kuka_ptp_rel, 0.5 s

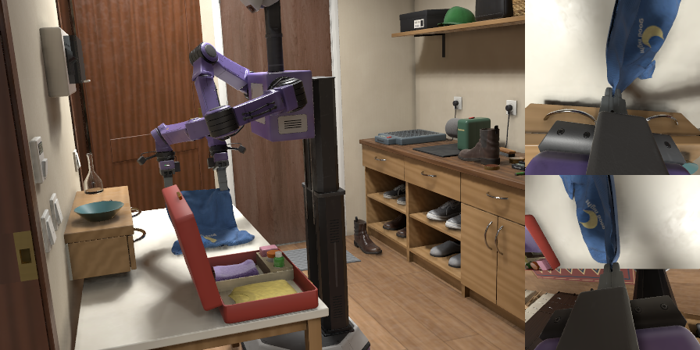R joints 128 -14 45 116 -67 -15 110, 302 95 179, 0 31 -95, 1 -95 -31, 3. L joints 78 29 86 92 -71 -104 -82, 500 99 179, 0 11 -99, -1 99 11, 4. Torso joints 808. Base. Camera 605 2077 619, -22 -96 -20, -97 24 -7

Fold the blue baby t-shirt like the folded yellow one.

R: PTP_REL {A1 1.11, A2 3.83, A3 11.07, A4 -3.04, A5 10.95, A6 -12.78, A7 -1.65}
R: GRIP(2.3)
L: PTP_REL {A1 6.35, A2 9.25, A3 1.83, A4 8.30, A5 8.77, A6 -7.07, A7 1.45}
L: GRIP(2.6)
SET_torso({t1 2.0})
